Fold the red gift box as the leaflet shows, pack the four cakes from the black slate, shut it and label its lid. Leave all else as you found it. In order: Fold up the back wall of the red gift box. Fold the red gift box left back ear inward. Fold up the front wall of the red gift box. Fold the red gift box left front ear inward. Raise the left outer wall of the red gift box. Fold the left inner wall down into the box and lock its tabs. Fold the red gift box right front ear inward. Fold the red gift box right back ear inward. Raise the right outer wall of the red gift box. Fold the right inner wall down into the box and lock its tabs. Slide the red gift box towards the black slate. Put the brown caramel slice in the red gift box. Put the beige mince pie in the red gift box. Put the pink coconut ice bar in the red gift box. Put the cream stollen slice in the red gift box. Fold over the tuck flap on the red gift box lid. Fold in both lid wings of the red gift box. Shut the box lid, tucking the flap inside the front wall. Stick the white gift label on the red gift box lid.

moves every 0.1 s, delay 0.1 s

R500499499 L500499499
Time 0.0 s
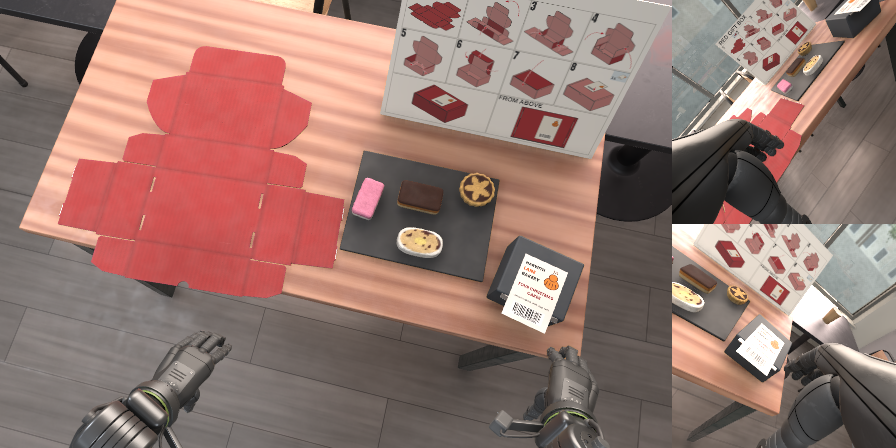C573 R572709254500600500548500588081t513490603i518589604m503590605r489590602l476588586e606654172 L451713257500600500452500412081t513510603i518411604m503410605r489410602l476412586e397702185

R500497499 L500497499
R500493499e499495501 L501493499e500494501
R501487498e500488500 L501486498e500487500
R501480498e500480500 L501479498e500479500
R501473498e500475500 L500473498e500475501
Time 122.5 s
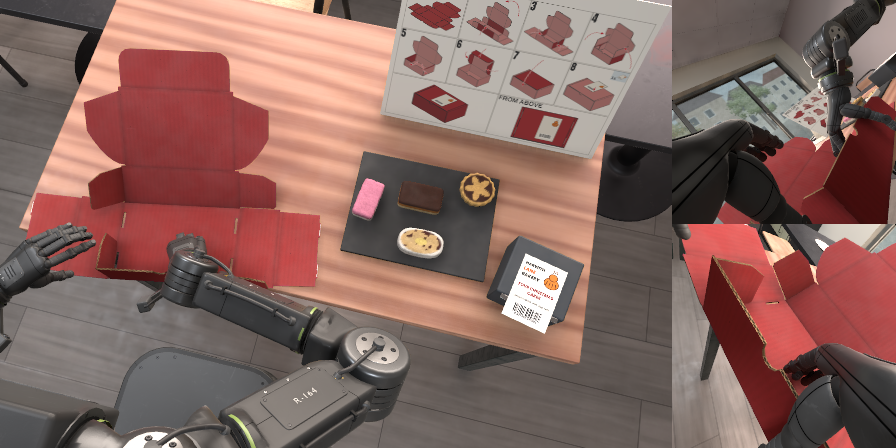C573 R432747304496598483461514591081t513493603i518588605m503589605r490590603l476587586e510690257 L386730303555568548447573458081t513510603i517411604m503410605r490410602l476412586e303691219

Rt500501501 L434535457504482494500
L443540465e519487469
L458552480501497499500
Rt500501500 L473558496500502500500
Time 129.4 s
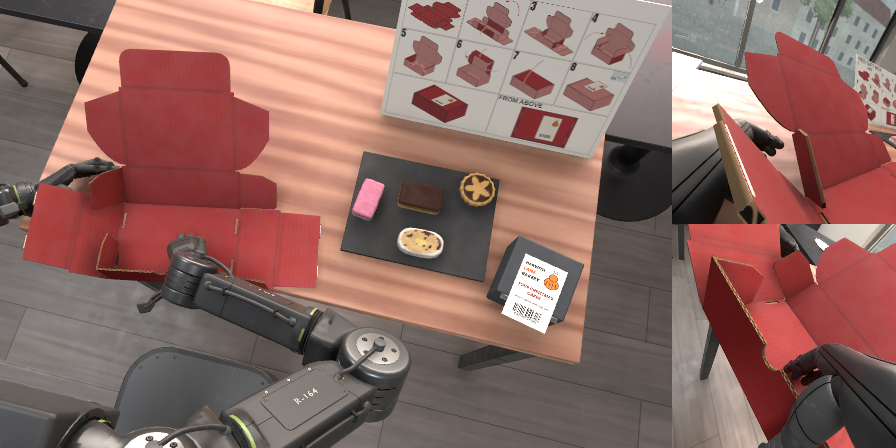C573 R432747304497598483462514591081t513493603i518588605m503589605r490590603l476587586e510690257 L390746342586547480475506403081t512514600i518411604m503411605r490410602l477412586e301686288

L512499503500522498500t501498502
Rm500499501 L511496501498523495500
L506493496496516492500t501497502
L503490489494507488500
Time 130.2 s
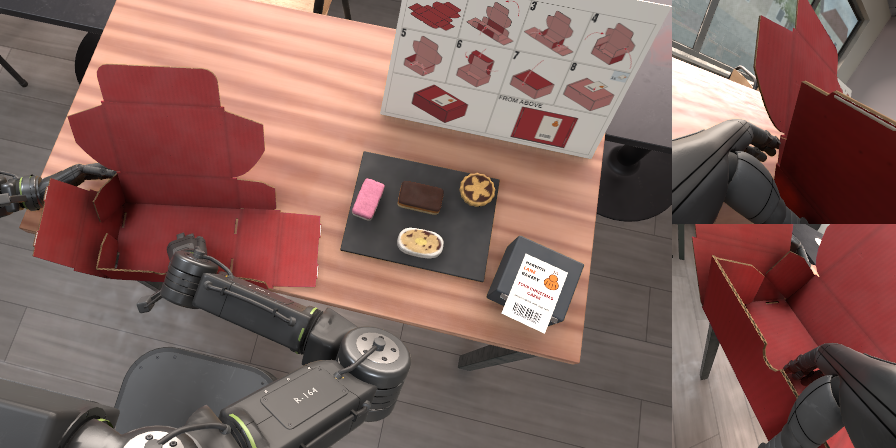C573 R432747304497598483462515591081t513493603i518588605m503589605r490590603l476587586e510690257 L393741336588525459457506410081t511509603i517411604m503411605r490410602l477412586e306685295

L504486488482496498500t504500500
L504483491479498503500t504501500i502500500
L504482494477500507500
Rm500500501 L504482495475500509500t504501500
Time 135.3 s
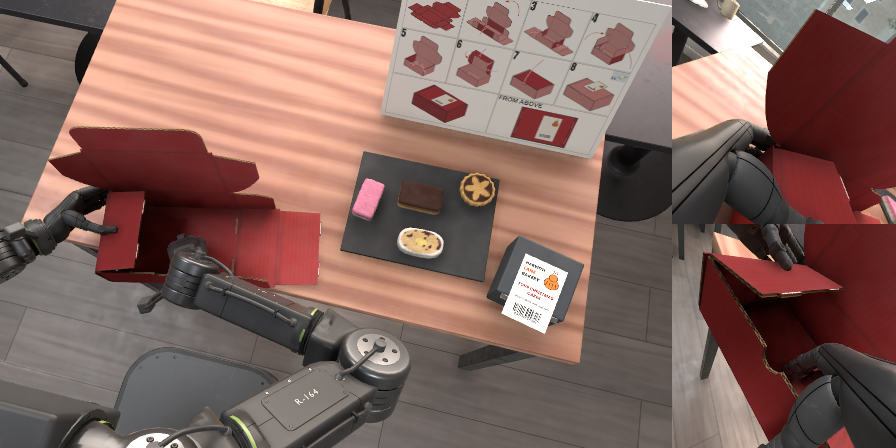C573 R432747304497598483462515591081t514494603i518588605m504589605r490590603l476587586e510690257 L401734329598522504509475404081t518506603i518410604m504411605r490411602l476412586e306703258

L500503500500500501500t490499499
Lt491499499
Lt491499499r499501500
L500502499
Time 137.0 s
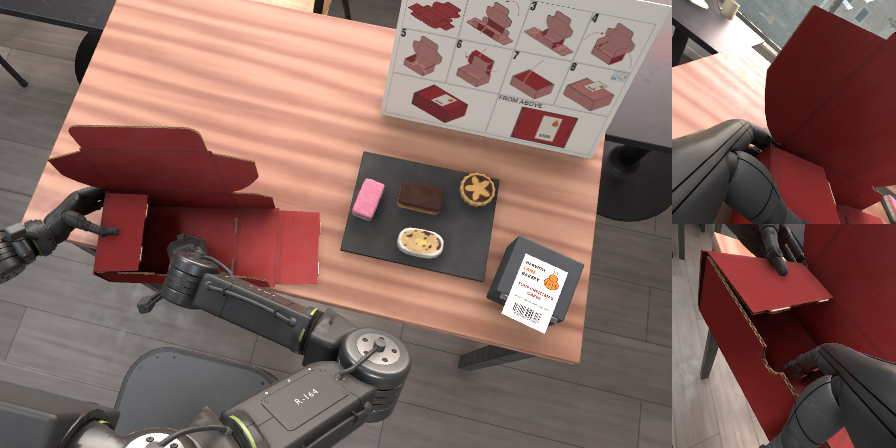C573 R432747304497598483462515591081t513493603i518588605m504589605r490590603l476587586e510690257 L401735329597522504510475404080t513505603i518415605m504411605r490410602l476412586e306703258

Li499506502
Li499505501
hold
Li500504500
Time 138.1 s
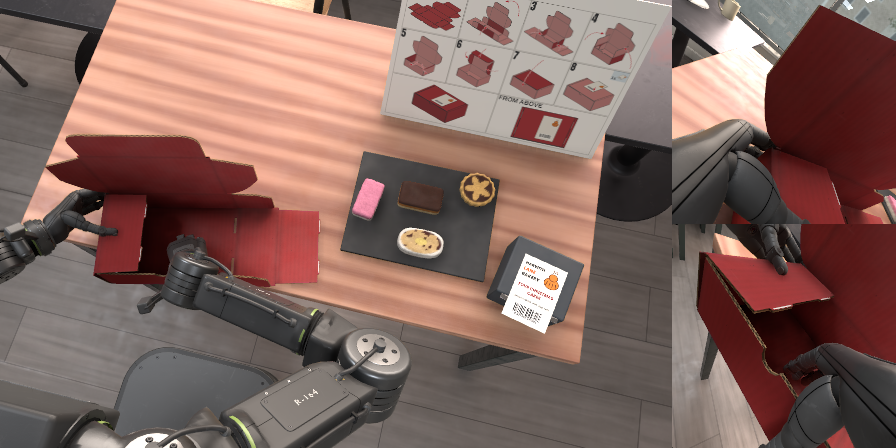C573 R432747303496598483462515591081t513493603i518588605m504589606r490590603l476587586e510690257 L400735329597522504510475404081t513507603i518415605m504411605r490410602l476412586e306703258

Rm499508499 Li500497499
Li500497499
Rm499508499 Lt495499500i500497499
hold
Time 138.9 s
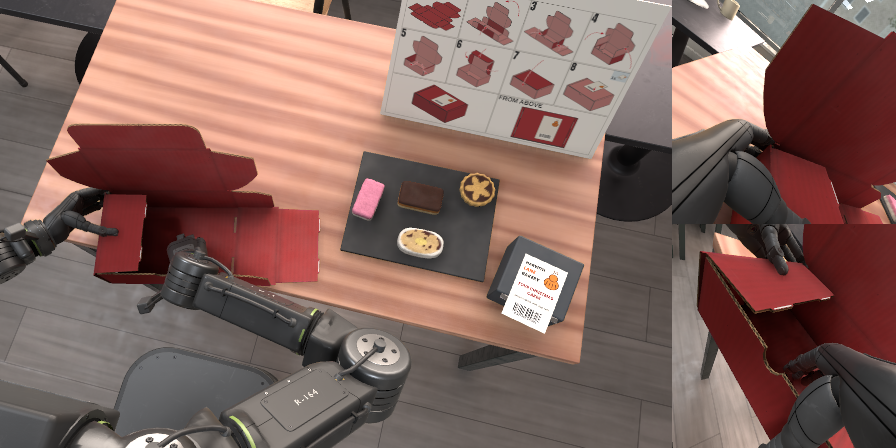C573 R432747303497598483462515591081t513492604i518588605m503590605r490590603l476587586e510690257 L401735329597522504510475404081t513507603i518409603m504411605r490410602l476412586e306703258

Rt500498499
hold
Li500502501
Rm500505500
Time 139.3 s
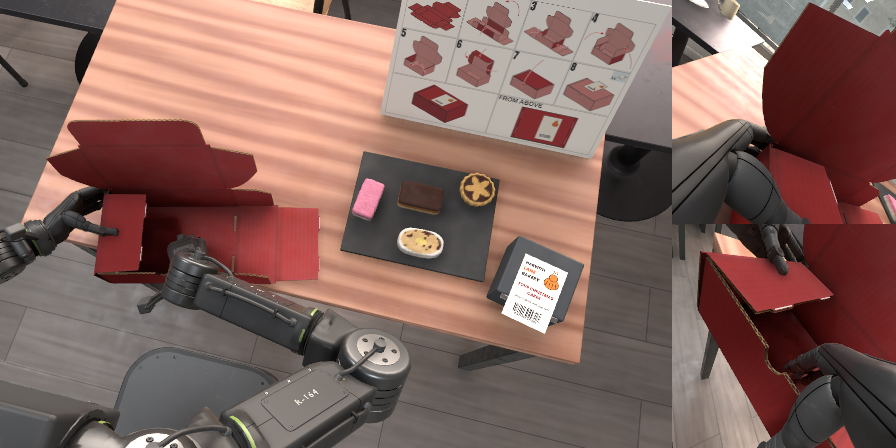C573 R432747303497598483462515591081t513489603i518588605m503591605r490590603l476587586e510690257 L401735329597522504509474404081t513506603i518410604m504411605r490410602l476412586e306703258

Rm500505501
Rt500500501 Li500504501
Li500505501
Rm500505500 Li499506501
Li499507502
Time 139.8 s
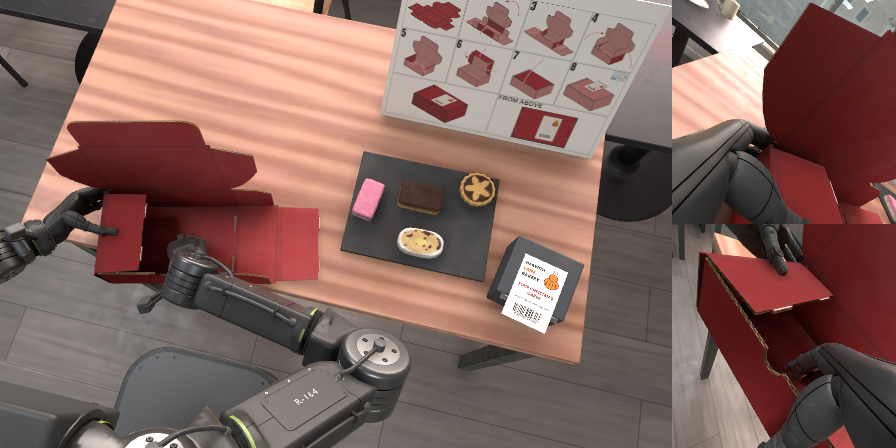C573 R432747304497598483462514591081t513488603i518588605m503591605r490590603l476587586e510690257 L401735329597522504510475404081t513506603i518412604m504411605r490410602l476412586e306703258

Rt500502501m500504500 Li499507502
Li500508502
Rm500503501 Li500507502
Li500506502
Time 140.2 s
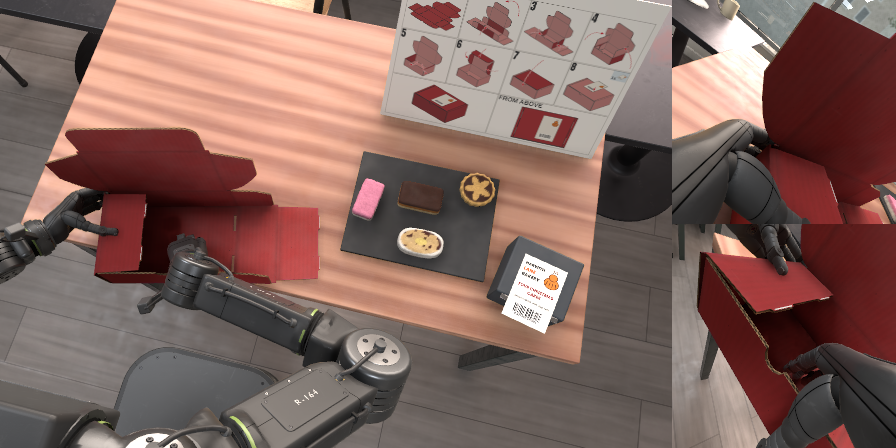C573 R432747304496598483462514591081t513490603i518588605m503591605r490590603l476587586e510690257 L401735329597522504510475404079t513506603i517418606m504411605r490410602l476412586e306703258

Rm500503500 Li500505501
Rm500503500 Li500503500
Rm500502500 Li500502500
Li500501500
hold
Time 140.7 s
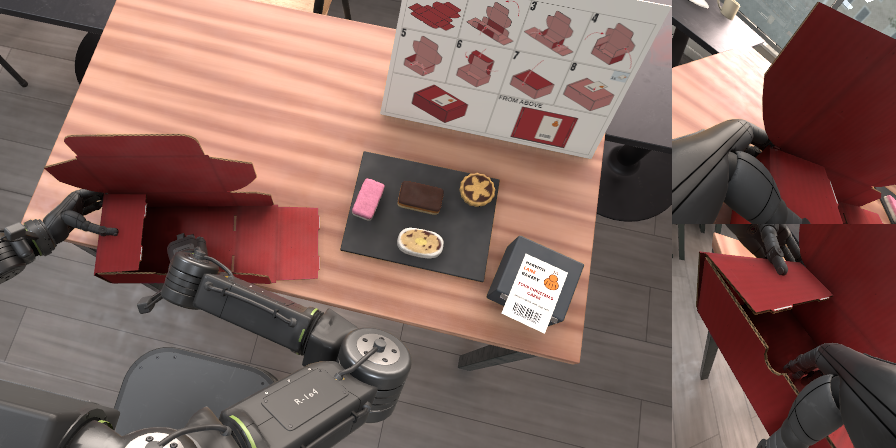C573 R432747304497598483462515591081t513490603i518588605m503591605r490590603l476587586e510690257 L401735329597522504510474404079t513507603i517419606m504411605r490410602l476412586e306703258

Li500502501
hold
Rm500501501
Li500501500
Li500501500
Li500500499
Rm500500501 Li500499500
Rt501500500m500500502 Li500499500
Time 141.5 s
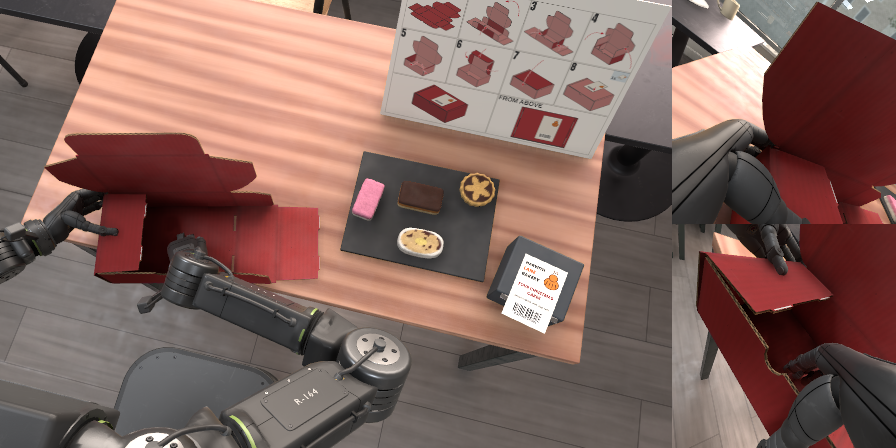C573 R432747304497598483462515591081t513490603i518588605m503591605r490590603l476587586e510690257 L401735329597522504510474404080t513507603i517418606m504411605r490410602l476412586e306703258

hold
Li500502500
hold
Rm501500501 Lt496499500
Rt499500500
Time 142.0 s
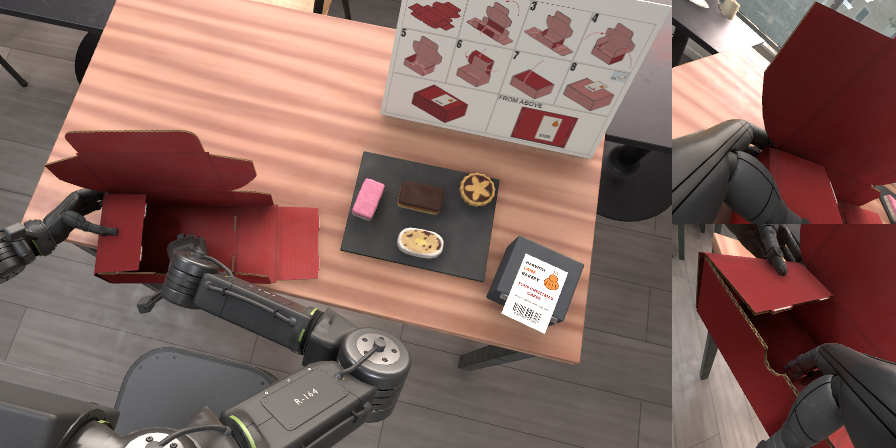C573 R432747304497598483462514591081t513489603i518588605m503590605r490590603l476587586e510690257 L401735329597522504509474404080t513507603i518417605m504411605r490410602l476412586e306703258

Li500502500
Rm500499501 Li500502501
Rt500501500 Li500503501
hold
Li499504501
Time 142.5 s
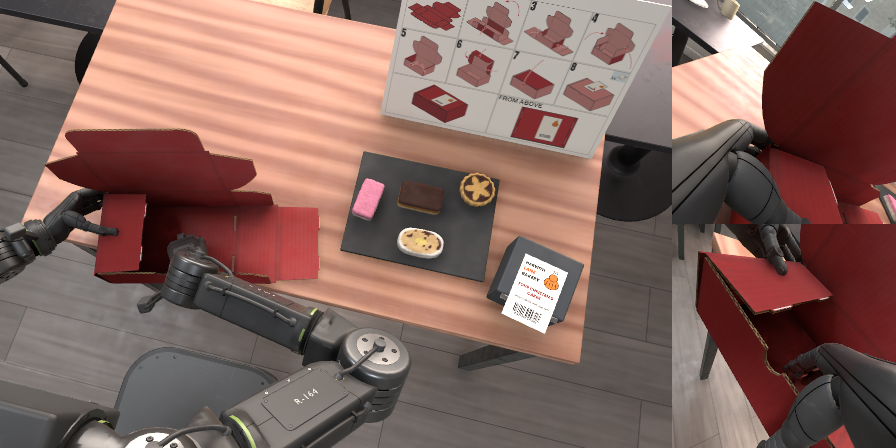C573 R432747304497598483462514591081t513489603i518588605m503590605r490590603l476587586e510690257 L401735329597522504509474404080t513507603i518417606m504411605r490410602l476412586e306703258

hold
hold
R501495495 Li500503500
R501481493m500499502
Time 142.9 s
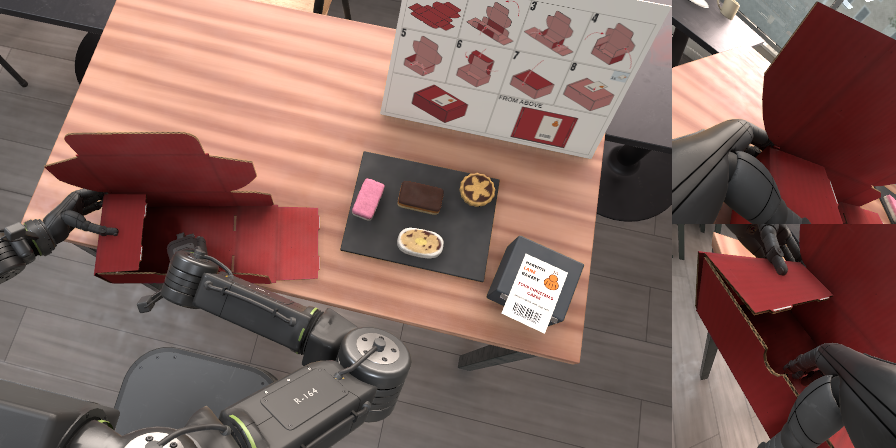C573 R432747304497598483462515591081t513490603i518588605m503590605r490590603l476587586e510690257 L401735329597522504509474404080t513507603i517419606m504411605r490410602l476412586e306703258

R500462491 Li500502500
R498447490m500499500 Li500502501
R494440487499498499500m500500499e507476519
R488442486500495497500e502467534 Li500503501
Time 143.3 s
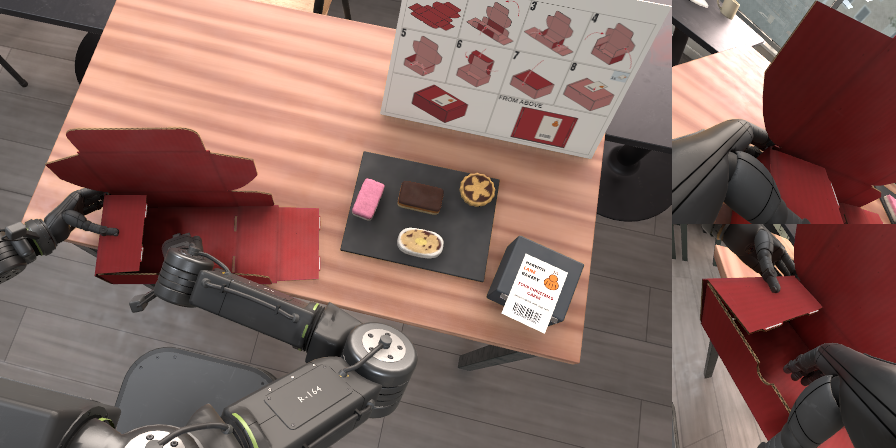C573 R432735301497598480462517591081t513490603i518588605m503589606r490590603l476587586e512685259 L401735329597522504509474404080t513508603i517420606m504411605r490410602l476412586e306703258

R476457485502487491500e486466552 Li500501500
R466476486503481487500e469462566 L500501500i500500499
R466497488503481486500e463467562 Li500499500
R473512492502485489500e467476546 Li499500500
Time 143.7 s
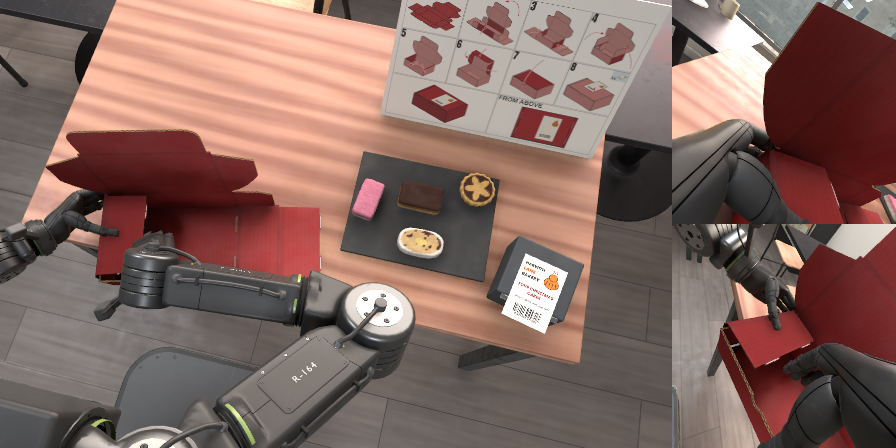C573 R424722297509598483451519585081t513490603i518588605m503589606r490590603l476587586e505674278 L401735329597522504510474404080t513508603i517420606m504411605r490410602l476412586e306703258

R484522495501491493500e476486528 Li500501501
R491525497e484493516 Li500501500
R497519498e492496508 Li500500499
Li500500499
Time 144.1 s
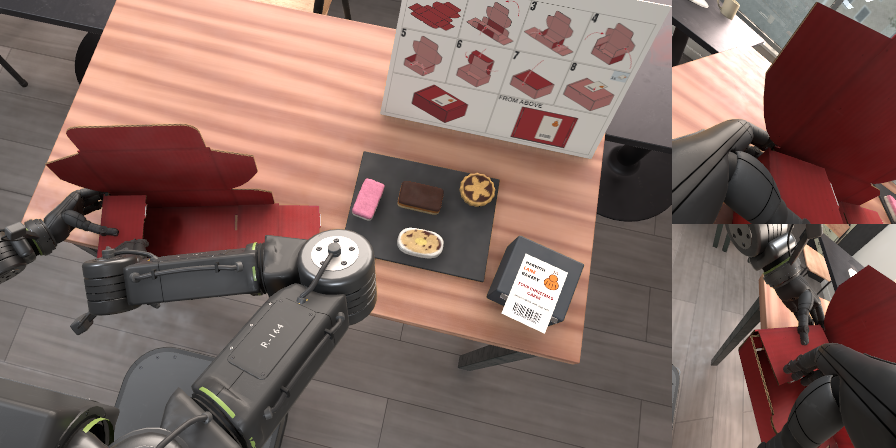C573 R418728296519597486444522580081t513490603i518588605m503589606r490590603l476587586e499670285 L401735329597523504510474404080t511508603i518419606m504411605r490410602l476412586e306703258

R500504499 Li500499499
Lt500499500i500496500
Rm500501499 Li500493499
Rm500502499 Lt501499500i500494499
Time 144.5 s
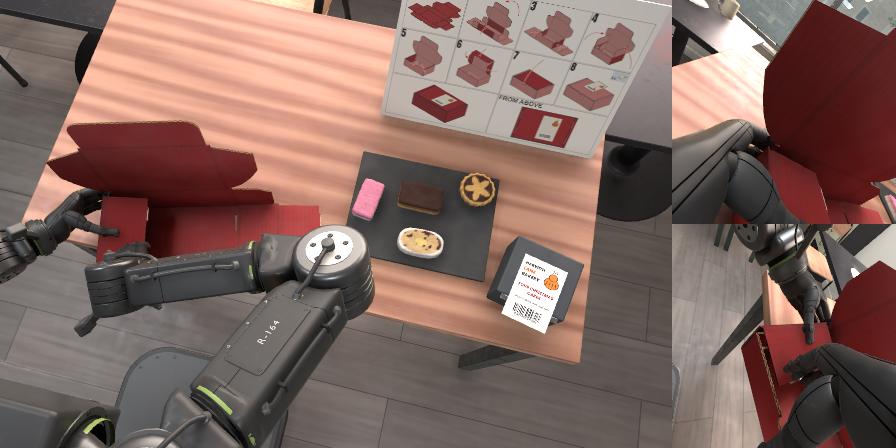C573 R418730296519597486444522580081t513490603i518588605m503589606r490590603l476587586e499670286 L401735329597523504510475404081t510507603i518416605m504411605r490410602l476412586e306703257

Lt501500500i500497499
Lt502501500i500498499
Lt502504500
Rm501501500 Li500499500
Ri499502499
Lt500501500
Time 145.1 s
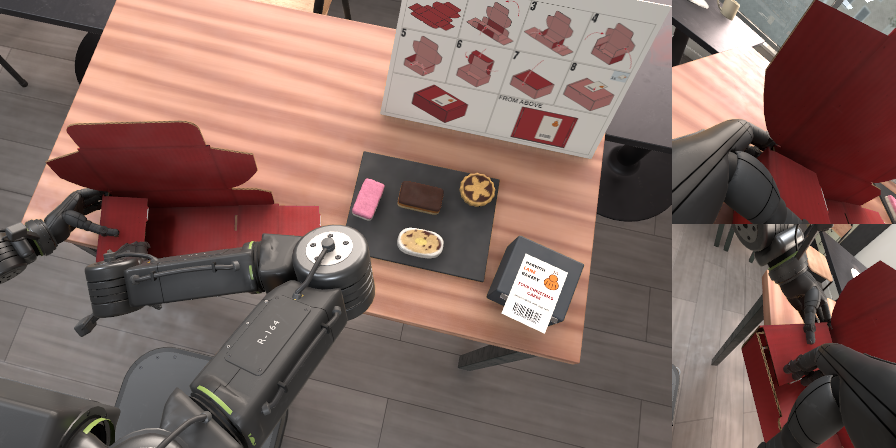C573 R418730296519597486444522580081t513490603i518588605m503590605r490590603l476587586e499670286 L401735330597523504510475404081t513510603i518412605m504411605r490410602l476412586e306703257

Rm501501501
Ri500502499
hold
Rm500501500
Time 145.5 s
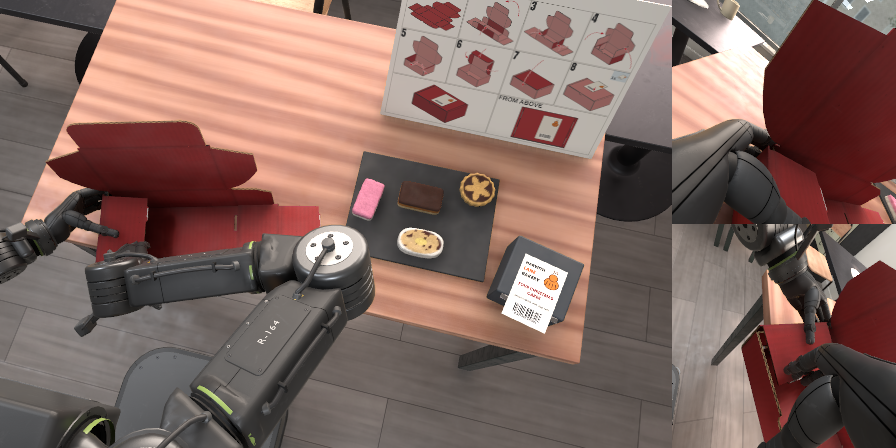C573 R418730296519597486444522580081t513490603i517587605m504590605r490590603l476587586e499670286 L401735329597523504510475404081t512510603i518411604m504411605r490410602l476412586e306703257

hold
hold
hold
hold
hold
hold
hold
Rm499500500
hold
hold
hold
hold
hold
hold
hold
Rm501500500
hold
hold
hold
hold
hold
hold
hold
hold
Rm500499500
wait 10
Rm499500500
hold
hold
Rm500500501
hold
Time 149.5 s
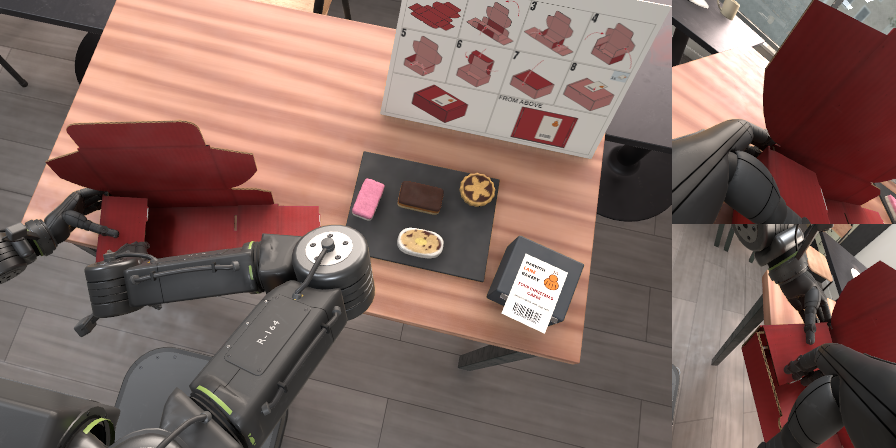C573 R418730296519597486444522580081t513490603i517588605m503590605r490590603l476587586e499670286 L401735329597523504510475404081t512510603i518411604m504411605r490410602l476412586e306703257

hold
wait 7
Rm500500499
hold
hold
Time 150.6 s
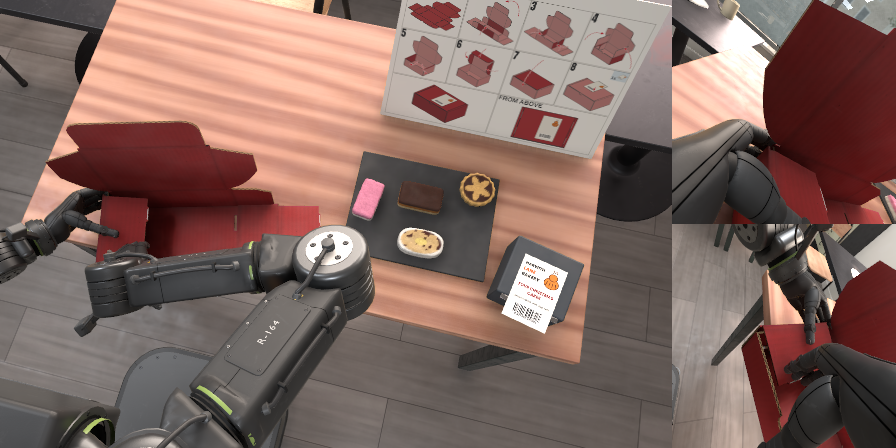C573 R418730296519597486444522580081t513490603i517588605m503590605r490590603l476587586e499670286 L401735329597523504510475404081t512510603i518411604m504411605r490410602l476412586e306703257

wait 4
Ri501501500m501500501
Ri501502499
hold
Ri500501500
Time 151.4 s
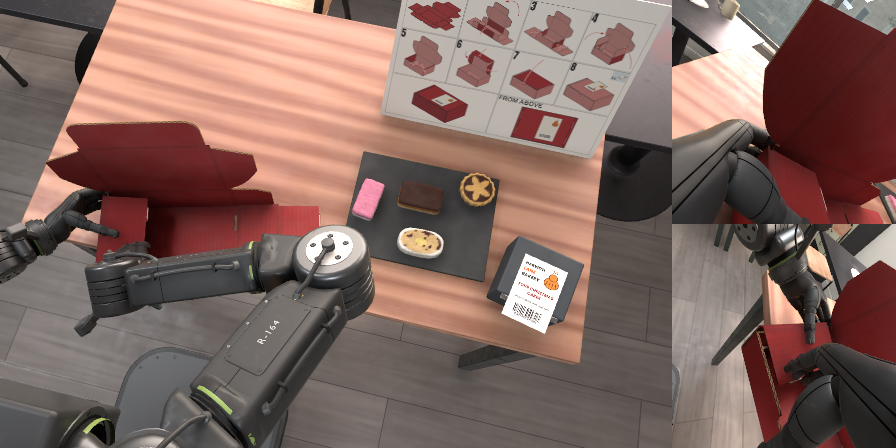C573 R418730296519597486444522580081t513490603i518589604m504590605r490590603l476587586e499670286 L401735329597523504510475404081t512510603i518411604m504411605r490410602l476412586e306703257

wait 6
Rm499500500
hold
hold
hold
hold
Rm501500500 L499498503t500493501i500505501m500503500r500503500l500502501
L497497506t500488501i500511501m500508500r500509500l500506503
L490497508t500484501i500515501m500512500r500513500l500508504
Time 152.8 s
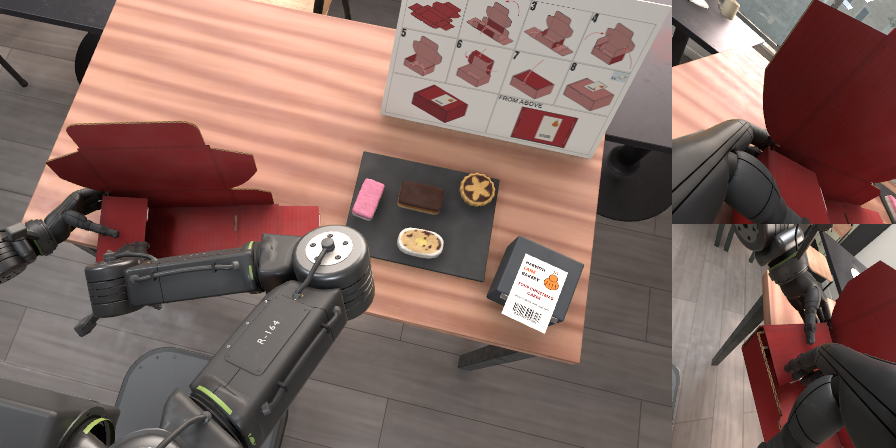C573 R418730296519597486444522580081t513490603i518590604m503590605r490590603l476587586e499670286 L401735330597523504510475404081t513507604i518413605m504412605r490412602l477413586e306703258

L483498506i500512500m500512500r500513500
L471499503t500494500i500505500m500511500r500506500l500505503
L461499499501498500500t500497500i500503500m499505500r500505500l500507502
L454498493506491502500t500496500m499500500
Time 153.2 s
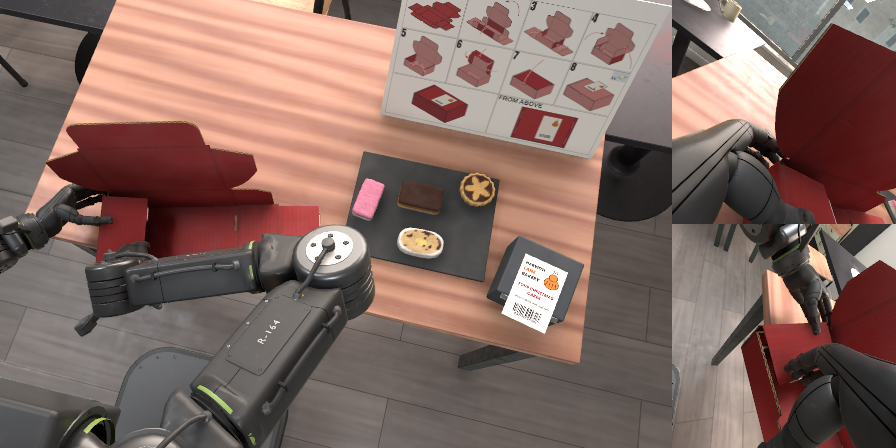C573 R418730296519597486444522580081t513490603i518590604m504590605r490590603l476587586e499670286 L394734332597523504510475404055t513494604i518427605m504426605r490425602l476420590e300698259

L453496486513484505500t499499500m500501500
L461494480522483513500
Rm499500500 L473491477530486520500l500500499
L487489478535492528500
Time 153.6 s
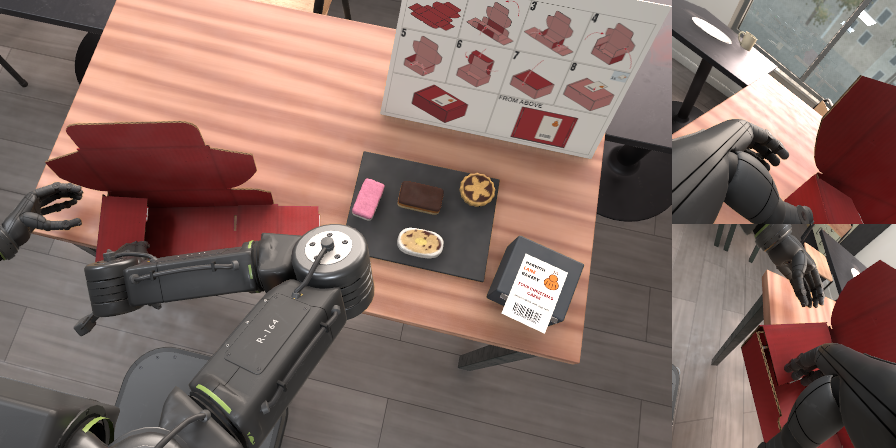C573 R418730296519597486444522580081t513490603i518590604m504590605r490590603l476587586e499670286 L380733329594528522525492403052t513493604i518428605m504427605r490427602l477429593e304700236

L498487479537498533500l500500499
L506487481537503535500l499496499
L510488482536508535500
L512490483534513535500e508498487
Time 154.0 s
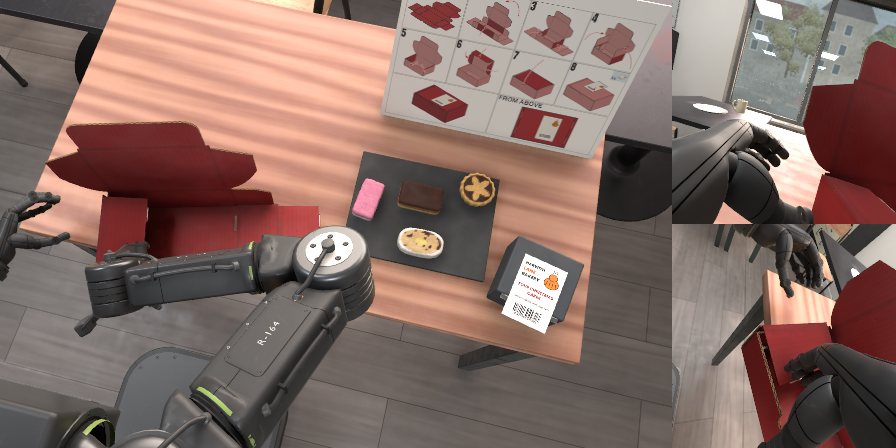C573 R418730296519597486444522580081t513490603i518590604m503589605r490590603l476587586e499670286 L378730323579547539520540411052t512493604i518428605m504428605r490427602l478430593e314702221

Rm500500501 L514492484531517534500l500500499
L517494486527523534500l500500499
L520496488523527534500
L524498491518532534500l499496499
